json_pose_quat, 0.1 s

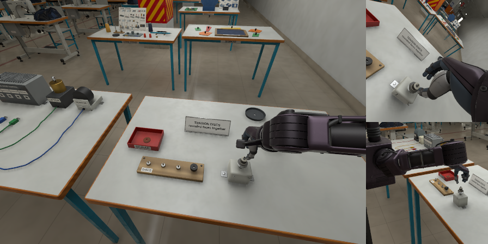R 457 -160 146, 0 0 -100, 100 0 0, 29, tips 12 19 104, 20 60 106, 5 61 105, -9 34 55, -18 33 50. Base. Camera 134 4 539, 74 7 -67, 9 -100 0
{"arm": {"position": [0.457, -0.160, 0.146], "rotation": [0.001, 0.709, 0.705, 0.000], "gripper": 0.029, "thumb": [0.012, 0.019, 0.104], "index": [0.020, 0.060, 0.106], "middle": [0.005, 0.061, 0.105], "ring": [-0.009, 0.034, 0.055], "little": [-0.018, 0.033, 0.050]}, "base": [0.000, 0.000, 0.000]}

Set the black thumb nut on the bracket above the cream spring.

{"arm": {"position": [0.458, -0.126, 0.158], "rotation": [0.001, 0.709, 0.706, -0.001], "gripper": 0.037, "thumb": [0.013, 0.014, 0.105], "index": [0.020, 0.064, 0.106], "middle": [0.005, 0.065, 0.105]}}
